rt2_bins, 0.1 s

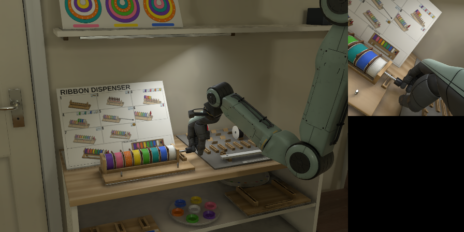R 585 -9 52, 0 -1 -100, 95 -32 0, 16, tips 19 39 149, 31 73 150, 9 74 150, -13 48 80. Base. Camera -320 851 542, 74 -61 -28, -64 -77 0

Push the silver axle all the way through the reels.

0 131 136 127 128 128 128 219 128 128 128 128 128 128 128 128 128 128 128 128 128 128 128
